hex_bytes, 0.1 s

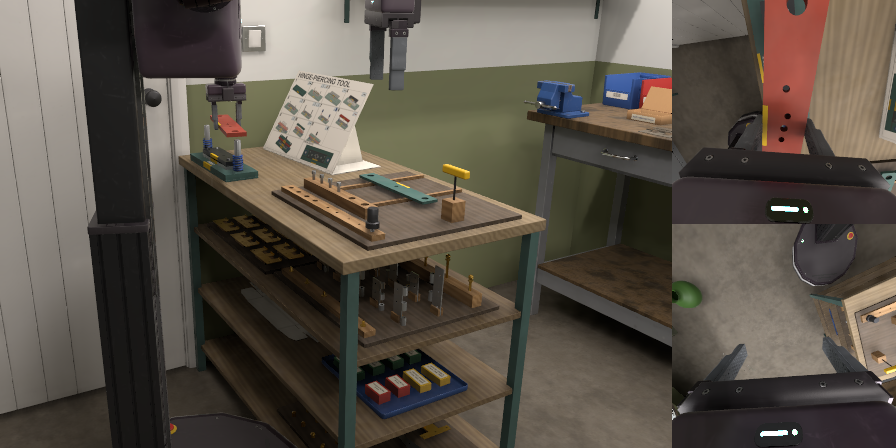R 76 125 1040, 0 100 0, -18 0 98, 110. L -318 389 2015, 0 100 -1, 95 0 32, 56. Base. Camera 1361, 0 33 95, 100 -1 0

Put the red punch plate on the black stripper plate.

80080080080080080000D8F478081880E7F9775952800800800
